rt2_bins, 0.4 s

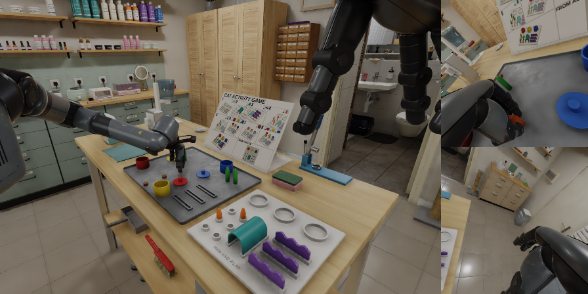R 649 -168 1263, 0 -1 -100, 100 0 0, 96, tips 17 -13 122, 29 106 123, 6 107 125, -18 107 121. L 430 510 892, 0 0 -100, -10 -99 0, 7, tips 17 -34 124, 25 -59 125, 6 -56 125, -13 -40 66. Camera 493 -353 1319, 11 92 -38, 99 -12 -1

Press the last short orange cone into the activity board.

0 128 128 128 128 128 128 0 128 128 128 128 128 128 128 128 128 128 128 128 134 117 137 127 128 118 255 130 115 119 127 136 124 128 135 123 128 128 125
